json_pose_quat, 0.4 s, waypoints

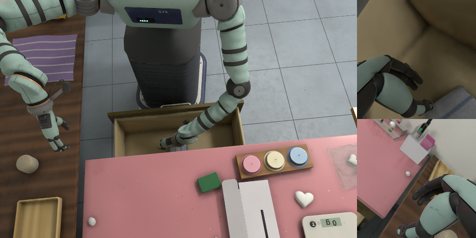R 613 -220 567, -2 11 -99, 98 17 0, 46, tips 13 10 105, 18 68 105, 4 68 105. L 472 39 63, 1 1 -100, -18 98 1, 28, tips 13 -19 104, 18 -60 105, 3 -60 105. Base. Camera 850 174 1364, -37 -7 -93, -9 100 -4
{"right": {"position": [0.613, -0.220, 0.567], "rotation": [0.040, -0.642, -0.765, -0.036], "gripper": 0.046, "thumb": [0.013, 0.010, 0.105], "index": [0.018, 0.068, 0.105], "middle": [0.004, 0.068, 0.105]}, "left": {"position": [0.472, 0.039, 0.063], "rotation": [0.004, -0.093, 0.996, 0.006], "gripper": 0.028, "thumb": [0.013, -0.019, 0.104], "index": [0.018, -0.060, 0.105], "middle": [0.003, -0.060, 0.105]}, "base": [0.000, 0.000, 0.000]}

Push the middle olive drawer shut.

{"right": {"position": [0.612, -0.219, 0.568]}, "left": {"position": [0.435, 0.113, 0.188], "rotation": [0.012, -0.198, 0.979, -0.054], "index": [0.018, -0.059, 0.105]}}
